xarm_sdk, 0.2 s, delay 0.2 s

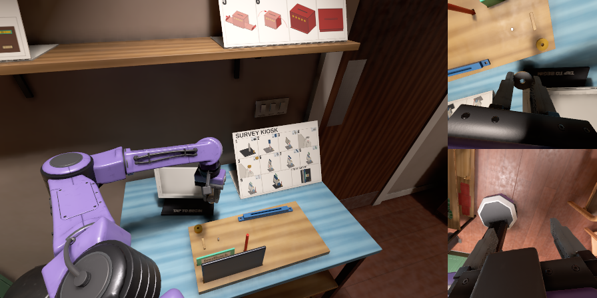R 344 -395 392, 0 0 -100, 0 -100 0, 94. L 399 468 167, 1 -1 -100, -59 81 -1, 31. Base. Head 49 37. Camera 107 66 755, 52 60 -60, 75 -66 0
right.set_servo_cartesian([343.7, -395.0, 392.4, -179.9, 0.0, -0.1])
right.set_gripper_position(850)
left.set_servo_cartesian([399.0, 468.1, 167.4, -179.6, 0.1, -143.7])
left.set_gripper_position(276)
base.move(0.0, 0.0, 0.0)
head.move(49.0, 37.0)

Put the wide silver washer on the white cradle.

right.set_servo_cartesian([344.0, -395.1, 392.3, -180.1, -0.1, 0.0])
left.set_servo_cartesian([395.6, 556.7, 226.9, -180.2, 0.0, -133.3])
left.set_gripper_position(3)
base.move(-0.1, 0.0, 0.0)
